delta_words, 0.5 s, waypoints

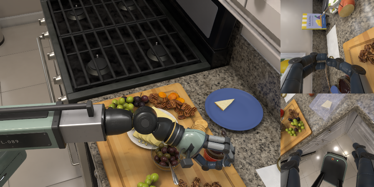R -148 688 171, 39 90 18, -14 26 -96, 126, tips 0 -75 146, 12 74 147, -12 74 147. L 233 730 478, 89 37 -27, -38 92 1, 0, tips 0 5 128, 12 -7 130, -12 -9 130. Camera 1788, 0 71 71, 100 -1 0

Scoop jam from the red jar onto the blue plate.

R right 0 L right 22 up 2 away 59 tipnear 7 cw 13 tipleft 3t500492496i500510494m500507496
